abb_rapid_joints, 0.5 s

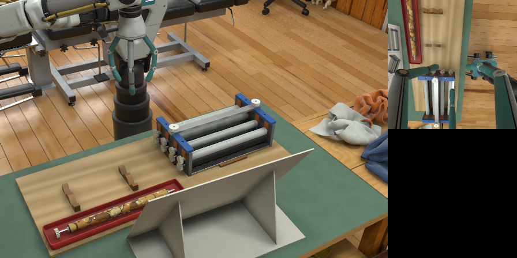R joints 118 54 -84 113 -70 106 90, 422 -183 258, 0 0 -100, -89 46 0, 80, tips 0 -46 200, 40 23 200, -40 23 200. Torso joints 248. Base. Camera 1524 -677 958, -69 44 -58, 51 86 4
MoveAbsJ [118.1,54.4,-84.0,113.4,-69.7,105.5,89.8], vmax, fine, tool0;
g_MoveTo 79.7;
Set_thumb [0.0,-46.0,199.9];
Set_index [40.1,23.3,199.9];
Set_middle [-40.1,23.2,199.6];
Set_torso [248.1];
Set_base [0.0,0.0,0.0];

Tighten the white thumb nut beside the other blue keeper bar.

Stop;
